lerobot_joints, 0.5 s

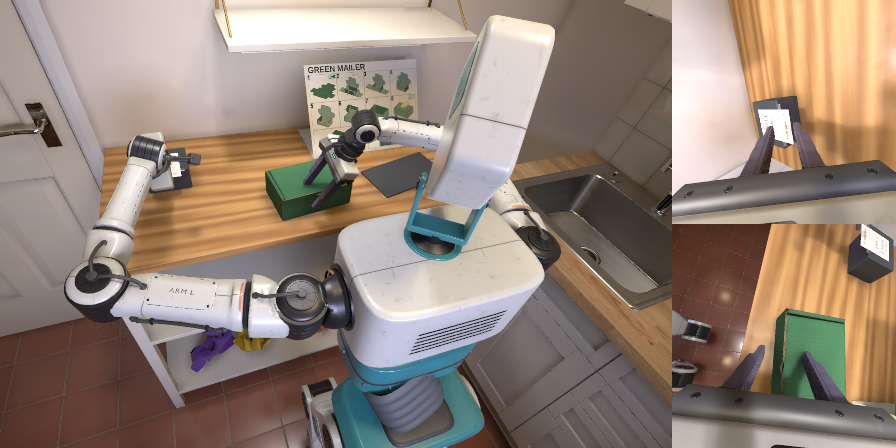R joints 97 15 -81 93 89 -75 -17, 480 88 84, 22 39 -90, 96 7 26, 70. L joints 101 75 -91 93 -102 57 -67, 617 460 112, 71 0 -71, -71 -2 -71, 36. Torso joints 309. Base. Camera -276 339 767, 65 -29 -71, -32 -94 9
{"right_j1.pos": 96.8, "right_j2.pos": 14.6, "right_j3.pos": -81.5, "right_j4.pos": 93.4, "right_j5.pos": 88.8, "right_j6.pos": -74.7, "right_j7.pos": -16.8, "right_grip.pos": 55, "left_j1.pos": 101.0, "left_j2.pos": 74.9, "left_j3.pos": -90.5, "left_j4.pos": 93.1, "left_j5.pos": -101.9, "left_j6.pos": 57.3, "left_j7.pos": -67.1, "left_grip.pos": 28, "t1.pos": 308.6, "forward.pos": 0.0, "left.pos": 0.0, "turn_left.pos": 0.0}

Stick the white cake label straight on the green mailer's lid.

{"right_j1.pos": 97.9, "right_j2.pos": 18.3, "right_j3.pos": -76.3, "right_j4.pos": 78.9, "right_j5.pos": 103.5, "right_j6.pos": -83.3, "right_j7.pos": -31.5, "right_grip.pos": 13, "left_j1.pos": 100.9, "left_j2.pos": 74.4, "left_j3.pos": -90.7, "left_j4.pos": 92.5, "left_j5.pos": -103.0, "left_j6.pos": 57.7, "left_j7.pos": -66.5, "left_grip.pos": 28, "t1.pos": 308.6, "forward.pos": 0.1, "left.pos": 0.0, "turn_left.pos": 0.0}
